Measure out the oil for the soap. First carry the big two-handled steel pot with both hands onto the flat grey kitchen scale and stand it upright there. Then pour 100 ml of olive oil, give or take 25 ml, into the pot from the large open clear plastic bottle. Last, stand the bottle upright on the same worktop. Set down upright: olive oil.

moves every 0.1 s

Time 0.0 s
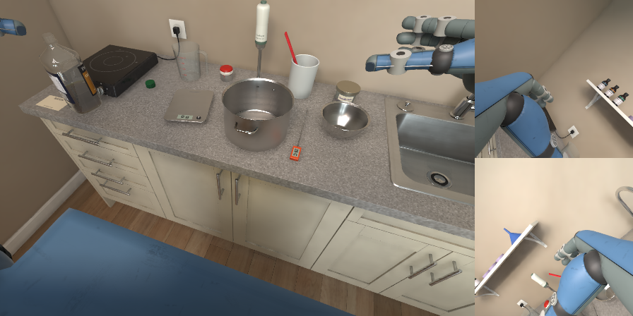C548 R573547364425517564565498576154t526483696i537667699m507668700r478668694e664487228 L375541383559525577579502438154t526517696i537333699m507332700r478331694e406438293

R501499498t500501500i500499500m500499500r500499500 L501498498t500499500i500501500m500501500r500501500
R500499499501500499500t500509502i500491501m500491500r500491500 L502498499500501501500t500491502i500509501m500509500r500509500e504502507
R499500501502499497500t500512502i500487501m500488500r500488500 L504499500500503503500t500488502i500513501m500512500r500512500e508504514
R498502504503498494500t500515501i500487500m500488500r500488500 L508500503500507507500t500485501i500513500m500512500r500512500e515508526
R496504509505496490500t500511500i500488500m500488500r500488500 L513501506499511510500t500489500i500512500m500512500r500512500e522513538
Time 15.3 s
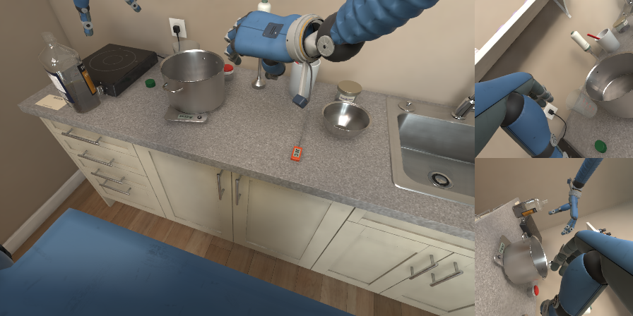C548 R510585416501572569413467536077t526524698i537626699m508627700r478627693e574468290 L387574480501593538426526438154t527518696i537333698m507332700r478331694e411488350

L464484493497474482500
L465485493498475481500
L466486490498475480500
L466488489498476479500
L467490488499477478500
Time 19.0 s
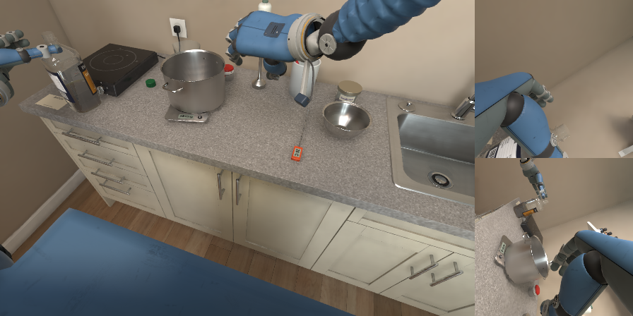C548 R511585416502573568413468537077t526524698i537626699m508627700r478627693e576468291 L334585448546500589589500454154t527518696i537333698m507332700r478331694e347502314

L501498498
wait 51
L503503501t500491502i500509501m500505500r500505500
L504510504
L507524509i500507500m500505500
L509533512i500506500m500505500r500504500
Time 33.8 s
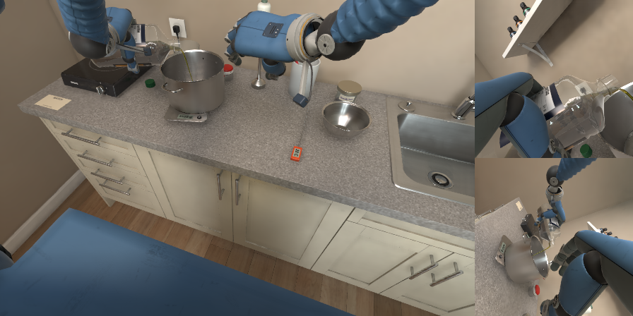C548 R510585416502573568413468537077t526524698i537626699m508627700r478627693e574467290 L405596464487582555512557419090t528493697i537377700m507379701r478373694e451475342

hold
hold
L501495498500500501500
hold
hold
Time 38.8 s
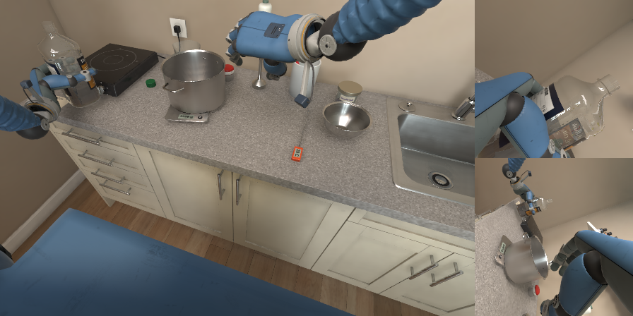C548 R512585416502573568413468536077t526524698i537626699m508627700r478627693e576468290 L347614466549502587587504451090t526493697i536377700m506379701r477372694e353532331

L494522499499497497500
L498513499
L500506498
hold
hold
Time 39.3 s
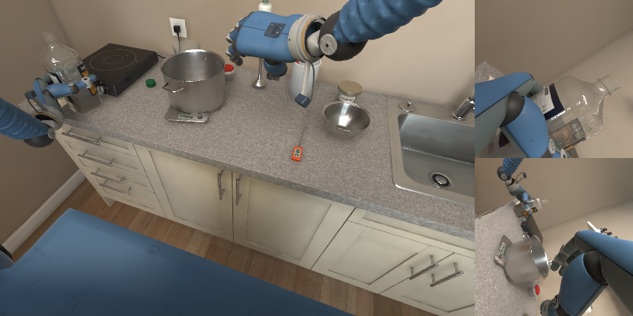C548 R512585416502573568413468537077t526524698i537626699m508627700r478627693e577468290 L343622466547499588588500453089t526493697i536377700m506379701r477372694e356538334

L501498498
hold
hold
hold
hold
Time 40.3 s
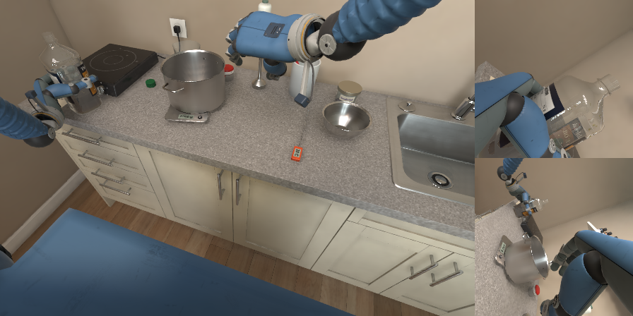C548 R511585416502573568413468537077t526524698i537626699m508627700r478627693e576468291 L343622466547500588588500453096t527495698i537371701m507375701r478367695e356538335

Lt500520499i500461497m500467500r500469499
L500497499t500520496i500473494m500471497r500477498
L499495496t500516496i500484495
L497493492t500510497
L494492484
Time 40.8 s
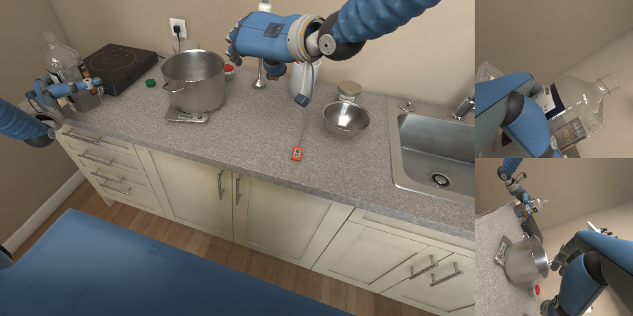C548 R511585416502573568413468537077t526524698i537626699m508627700r478627693e576468290 L343622465546500589589500454154t526523694i537329697m507333699r478332694e356538334

L489490477t500499500i500502501
L485488469t500495502i500504502
L481483463t500494502
L480479459i500502501e487482484
L479475457e501474498
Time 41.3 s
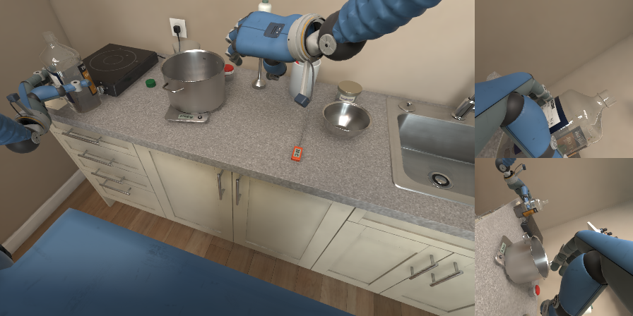C548 R511585416501573568413468536077t526524698i537626699m508627700r478627693e577468291 L337619454546501589589499454154t527518696i537332698m507333699r478332694e348532325

L478470455e513467509
L478464455e513466508
L478464457
L480466459
L484473466503501500500
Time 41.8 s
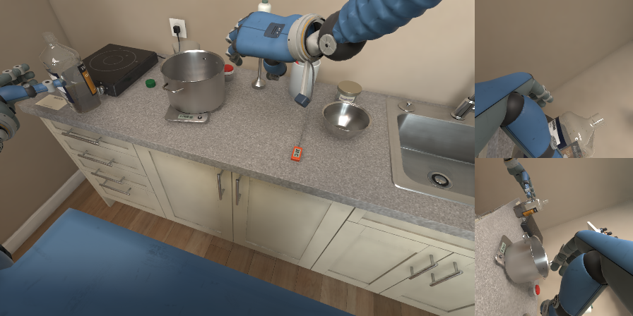C548 R511585416501573568413468536077t526524698i537626699m508627700r478627693e577468291 L328607437546502589589499454154t527518696i537333698m507333699r478332694e352514325

L488480474
L494487484
L498491492
hold
hold
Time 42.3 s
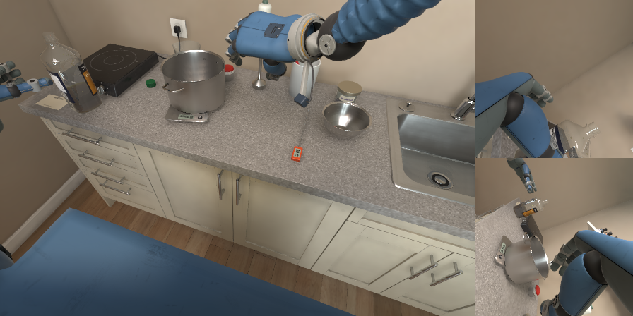C548 R511585417501573568413468537077t526524698i537626699m508627700r478627693e577468291 L325603431546501589589500454154t527518696i537333698m507333699r478332694e352510324

L501497498
hold
hold
hold
L502497499
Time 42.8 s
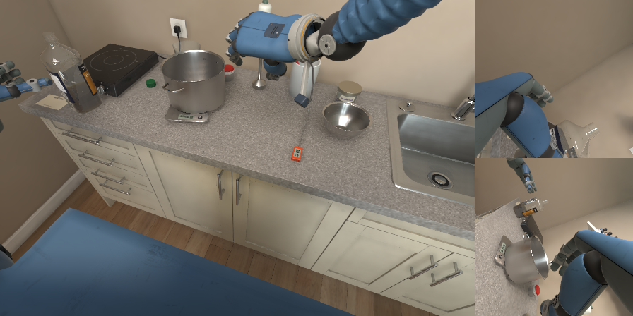C548 R511585417502573568413468537077t526524698i537626699m508627700r478627693e577468291 L325602431546500589589500454154t527518696i537333698m507333699r478332694e352511324

hold
L502497499
hold
hold
hold
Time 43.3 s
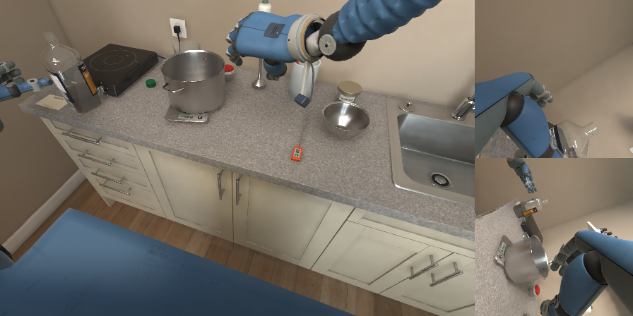C548 R511585417502573568413468537077t526524698i537626699m508627700r478627693e577468291 L325602431546500589589500454154t527518696i537333698m507333699r478332694e352511324

hold
hold
hold
hold
hold
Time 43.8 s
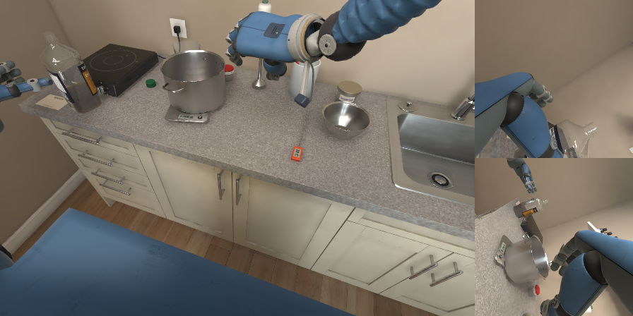C548 R511585417502573568413468537077t526524698i537626699m508627700r478627693e577468291 L325602431546500589589500454154t527518696i537333698m507333699r478332694e352511324

hold
hold
hold
hold
hold
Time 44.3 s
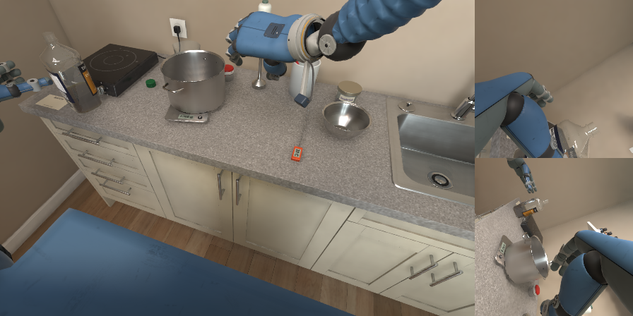C548 R511585417502573568413468537077t526524698i537626699m508627700r478627693e577468291 L325602431546500589589500454154t527518696i537333698m507333699r478332694e352511324

hold
hold
hold
hold
hold
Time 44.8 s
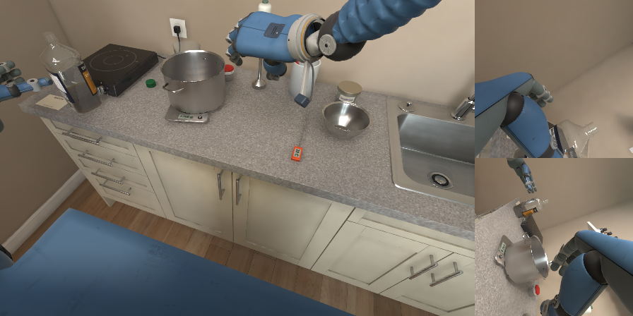C548 R511585417502573568413468537077t526524698i537626699m508627700r478627693e577468291 L325602431546500589589500454154t527518696i537333698m507333699r478332694e352511324

hold
hold
hold
hold
hold
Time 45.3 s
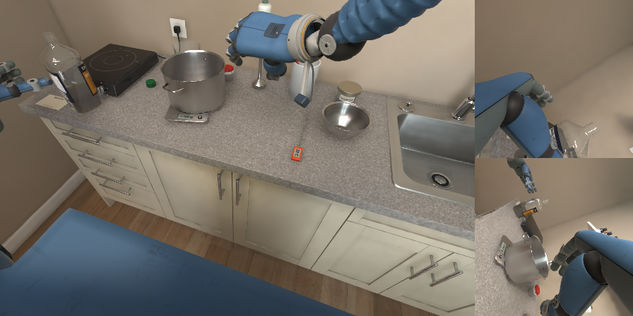C548 R511585417502573568413468537077t526524698i537626699m508627700r478627693e577468291 L325602431546500589589500454154t527518696i537333698m507333699r478332694e352511324

hold
hold
hold
hold
hold
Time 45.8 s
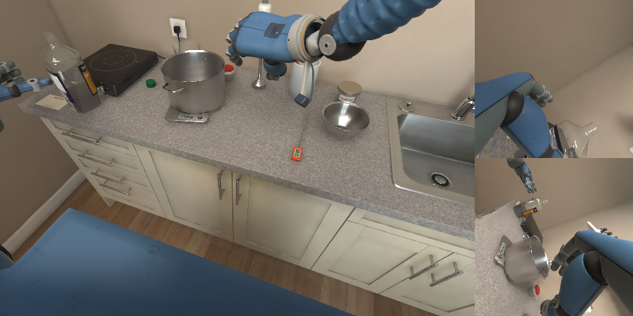C548 R511585417502573568413468537077t526524698i537626699m508627700r478627693e577468291 L325602431546500589589500454154t527518696i537333698m507333699r478332694e352511324

hold
hold
hold
hold
hold
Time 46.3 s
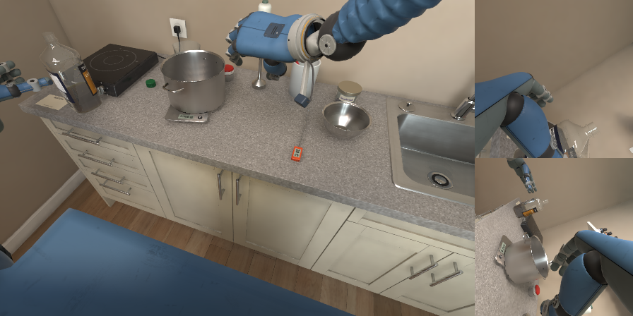C548 R511585417502573568413468537077t526524698i537626699m508627700r478627693e577468291 L325602431546500589589500454154t527518696i537333698m507333699r478332694e352511324

hold
hold
hold
hold
hold
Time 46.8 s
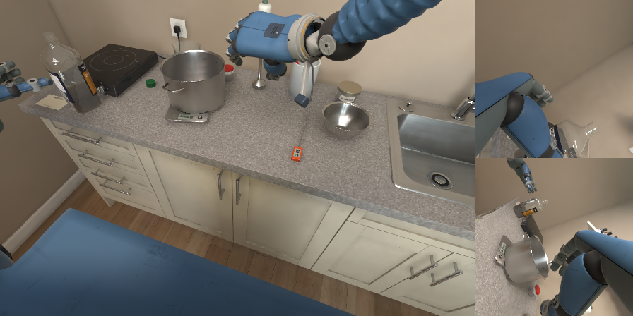C548 R511585417502573568413468537077t526524698i537626699m508627700r478627693e577468291 L325602431546500589589500454154t527518696i537333698m507333699r478332694e352511324

done
